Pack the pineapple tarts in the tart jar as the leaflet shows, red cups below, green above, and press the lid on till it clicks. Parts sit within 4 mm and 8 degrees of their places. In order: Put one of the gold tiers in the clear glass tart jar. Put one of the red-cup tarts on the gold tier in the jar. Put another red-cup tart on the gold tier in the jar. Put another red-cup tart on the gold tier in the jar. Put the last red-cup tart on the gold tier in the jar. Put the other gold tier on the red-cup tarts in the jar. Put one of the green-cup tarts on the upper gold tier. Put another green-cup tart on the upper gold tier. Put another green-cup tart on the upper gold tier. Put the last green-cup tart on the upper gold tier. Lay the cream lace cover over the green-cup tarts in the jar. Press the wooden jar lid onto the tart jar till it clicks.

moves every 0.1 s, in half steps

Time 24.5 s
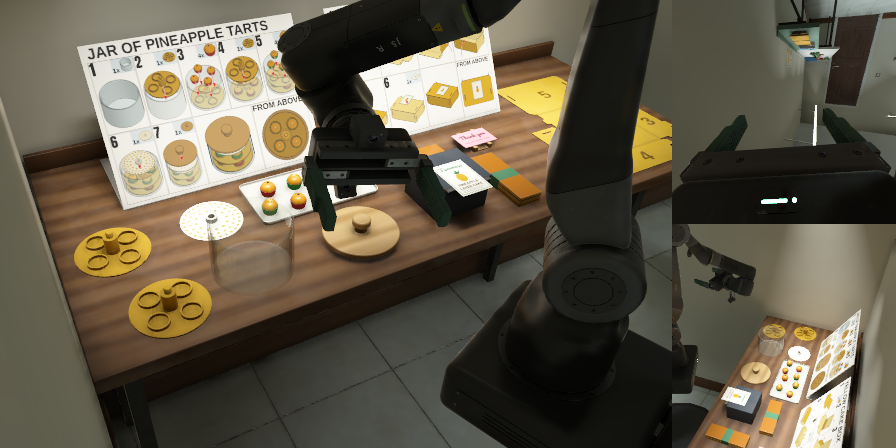C539 R516594368523508403597511524110e564522401

R502500501
B498503495
B494509482
B488518466
B483526451
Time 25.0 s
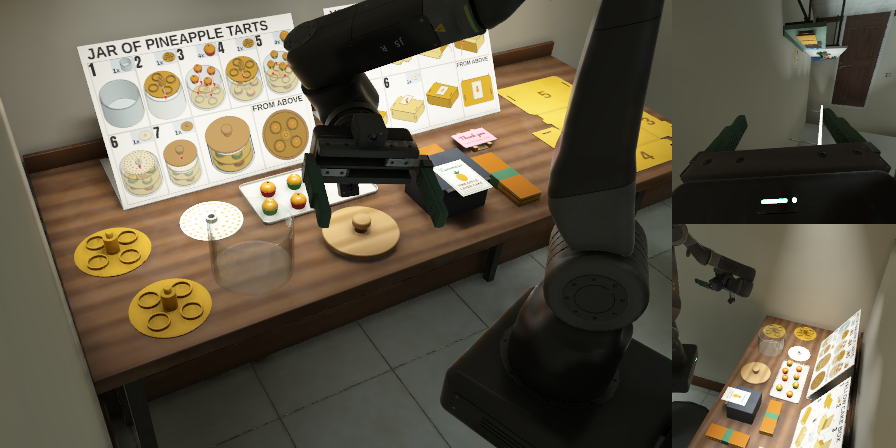C539 R514594368516508402598511517110e564522398

B480532440
B479536434
B478536433
B479534437
B482528446
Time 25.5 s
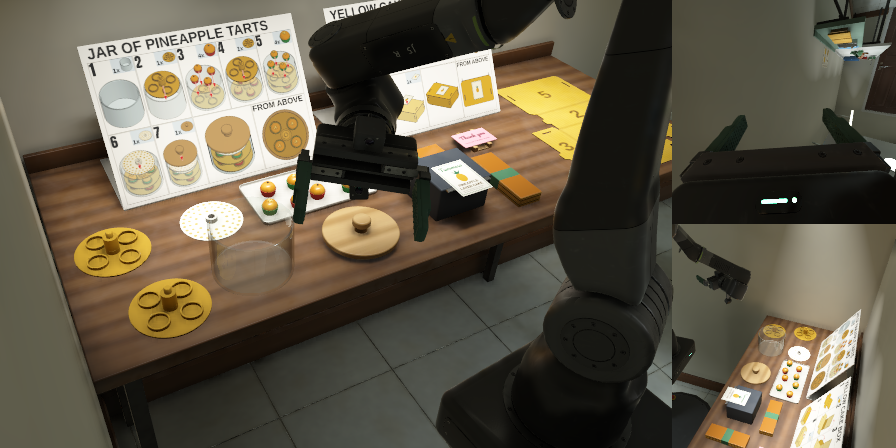C539 R508594366492508401599511493110e564522384

B487521459
B492513476
hold
hold
hold
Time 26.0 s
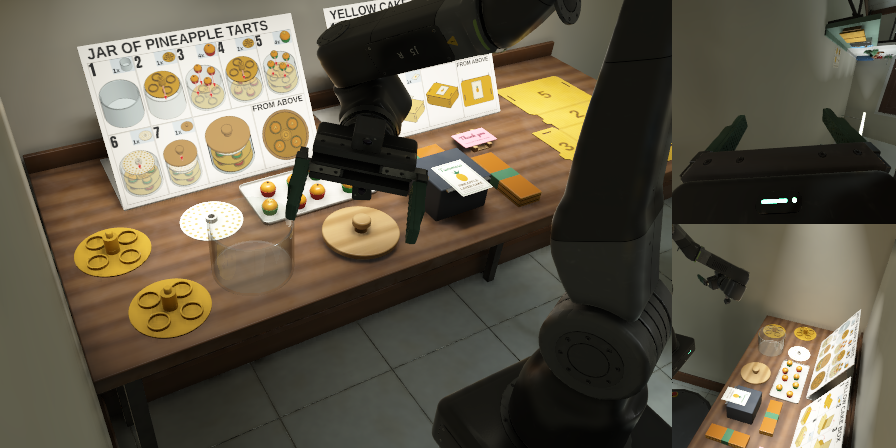C539 R506594367486508401599511487110e563522380

hold
hold
R490510509508498501460
R476522520516494504460
R463534532524490506460
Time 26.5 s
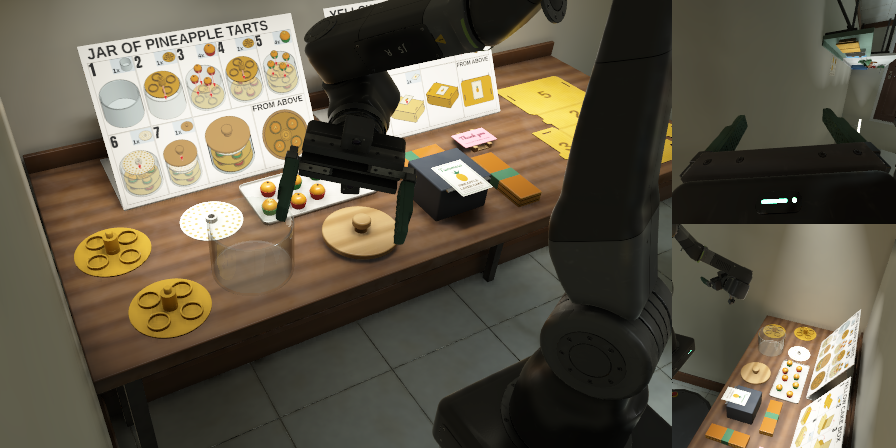C539 R503597369489516402599514491110e560522381

R451544540530488506500
R446548545534488508500
R446550545536488508460
R449550544536488508470
R447550543536488508500
